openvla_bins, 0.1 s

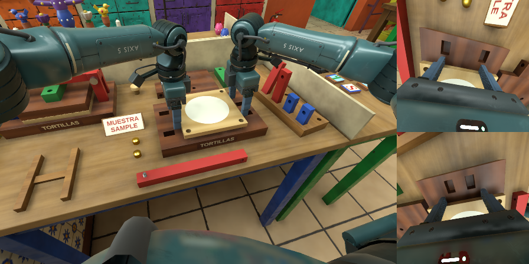R 122 -89 578, 5 68 73, 28 69 -67, 80. L -70 -50 539, -4 70 71, -28 -69 67, 80. Base. Head -16 46. Camera 413, 0 -70 -71

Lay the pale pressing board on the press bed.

128 130 130 129 127 128 186 128 130 130 128 128 128 185 128 128 128 128 128
